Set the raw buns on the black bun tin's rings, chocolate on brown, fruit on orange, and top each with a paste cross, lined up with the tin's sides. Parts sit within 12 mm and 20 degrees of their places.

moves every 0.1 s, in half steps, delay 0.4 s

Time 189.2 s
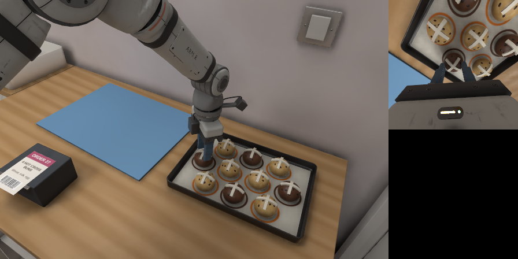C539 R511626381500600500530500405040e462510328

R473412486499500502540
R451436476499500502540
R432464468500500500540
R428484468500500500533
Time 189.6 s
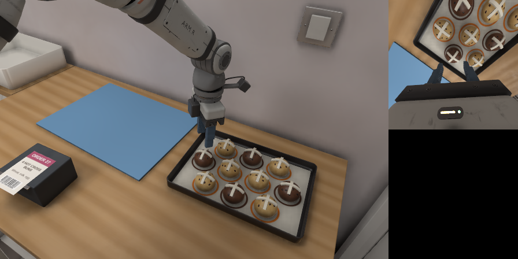C539 R510610381500600500530500405054e459503324

R437494472
R464500482
hold
hold
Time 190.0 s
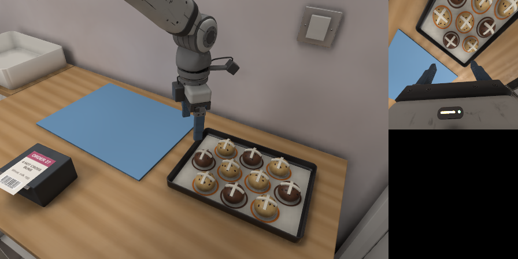C539 R499599376500600500530500405090e450491317

hold
hold
hold
hold
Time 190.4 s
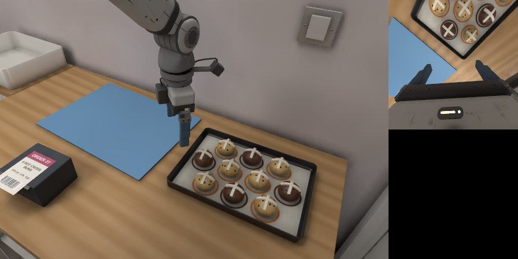C539 R493598373500600500530500405110e445486314

hold
hold
hold
hold
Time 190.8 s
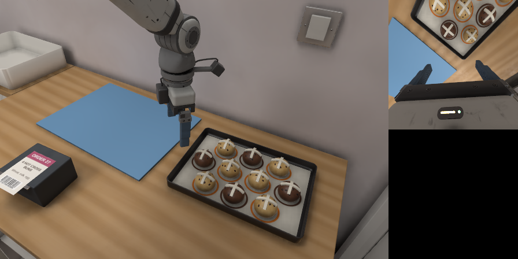C539 R493599373500600500530500405110e445487314

hold
hold
hold
hold
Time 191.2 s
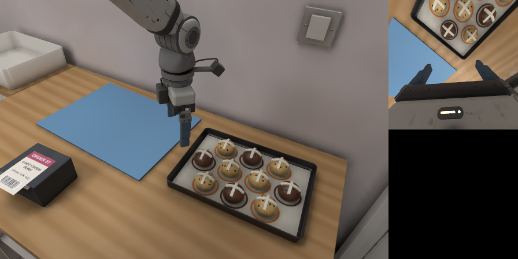C539 R493599373500600500530500405110e445487314

done
